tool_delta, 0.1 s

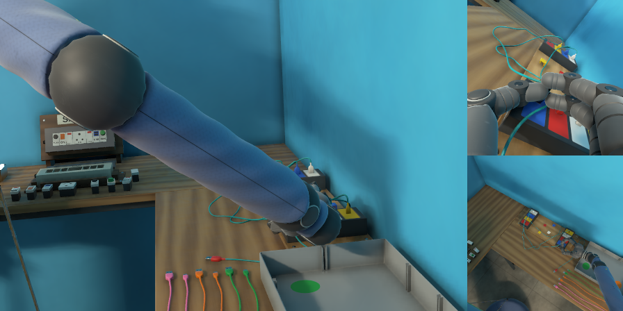R 104 459 1333, -10 20 97, 84 -51 19, 0, tips 0 -8 158, 15 4 161, -15 11 162. Base. Camera 537, -2 24 97, 100 6 0

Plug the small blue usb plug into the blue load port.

R499498500500500500501t500501497i500500496m500494495 B500500500
